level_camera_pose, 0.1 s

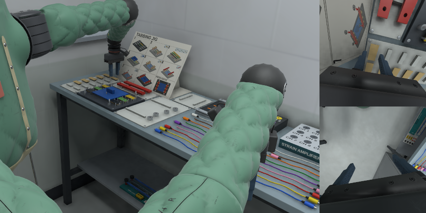R 209 428 638, 0 100 0, 19 0 98, 110. L -228 637 1940, 0 100 0, -69 0 -72, 35. Base. Camera 1500, 2 39 92, 100 -5 0
R552607409500600500519500598110 L443659735500600500431500428035 B500500500

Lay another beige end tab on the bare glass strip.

L443663735500600500431500428035
